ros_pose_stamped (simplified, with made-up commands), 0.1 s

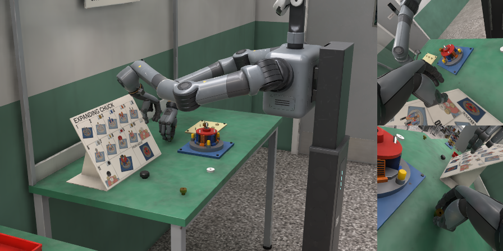R 637 -40 26, 0 0 -100, 0 100 0, 16, tips 17 29 123, 25 63 125, 6 62 125, -13 40 63. L 611 164 173, 0 -1 -100, 34 94 0, 29, tips 17 -24 124, 26 -69 125, 6 -69 125, -13 -40 66. Base. Camera -498 1934 813, 44 -84 -31, -89 -46 0
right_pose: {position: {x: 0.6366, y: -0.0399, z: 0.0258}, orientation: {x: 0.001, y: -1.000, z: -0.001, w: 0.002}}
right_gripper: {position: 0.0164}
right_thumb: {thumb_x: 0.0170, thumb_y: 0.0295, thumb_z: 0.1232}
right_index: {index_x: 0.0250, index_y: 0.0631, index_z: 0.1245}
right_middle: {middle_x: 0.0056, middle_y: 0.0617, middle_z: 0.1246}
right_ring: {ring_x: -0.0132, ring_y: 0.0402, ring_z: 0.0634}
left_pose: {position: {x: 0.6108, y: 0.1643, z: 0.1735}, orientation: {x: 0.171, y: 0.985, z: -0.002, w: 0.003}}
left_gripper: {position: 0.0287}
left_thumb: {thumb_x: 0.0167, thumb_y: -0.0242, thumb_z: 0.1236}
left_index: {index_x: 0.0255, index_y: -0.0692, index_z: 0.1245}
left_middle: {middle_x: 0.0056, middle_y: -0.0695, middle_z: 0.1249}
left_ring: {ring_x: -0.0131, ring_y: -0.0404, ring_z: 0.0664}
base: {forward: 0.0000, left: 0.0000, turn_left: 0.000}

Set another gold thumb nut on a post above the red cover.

right_pose: {position: {x: 0.6359, y: -0.0404, z: 0.0426}, orientation: {x: 0.001, y: -1.000, z: -0.001, w: 0.001}}
right_gripper: {position: 0.0019}
right_thumb: {thumb_x: 0.0190, thumb_y: 0.0468, thumb_z: 0.1176}
right_index: {index_x: 0.0239, index_y: 0.0529, index_z: 0.1217}
right_middle: {middle_x: 0.0056, middle_y: 0.0518, middle_z: 0.1208}
right_ring: {ring_x: -0.0132, ring_y: 0.0402, ring_z: 0.0611}
left_pose: {position: {x: 0.6106, y: 0.1644, z: 0.1737}, orientation: {x: 0.171, y: 0.985, z: -0.002, w: 0.003}}
left_gripper: {position: 0.0285}
left_thumb: {thumb_x: 0.0162, thumb_y: -0.0242, thumb_z: 0.1235}
left_index: {index_x: 0.0256, index_y: -0.0693, index_z: 0.1246}
left_ring: {ring_x: -0.0133, ring_y: -0.0404, ring_z: 0.0661}
base: {forward: -0.0001, left: 0.0000, turn_left: 0.000}
